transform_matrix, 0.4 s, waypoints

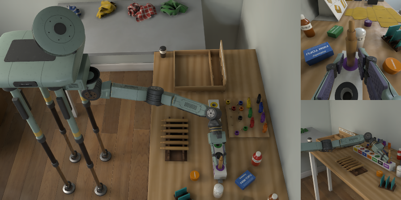R 922 -403 88, 10 -87 -48, -99 -11 0, 32. Base. Camera 718 -1300 1680, -8 63 -77, 100 4 -7
matrix: 0.054 -0.993 0.101 0.922 -0.477 -0.114 -0.872 -0.403 0.877 -0.001 -0.480 0.088; gripper: 0.032
base: 0.000 0.000 0.000

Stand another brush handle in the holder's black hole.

matrix: -0.019 -0.997 0.073 0.906 -0.531 -0.052 -0.846 -0.366 0.847 -0.055 -0.529 0.103; gripper: 0.023
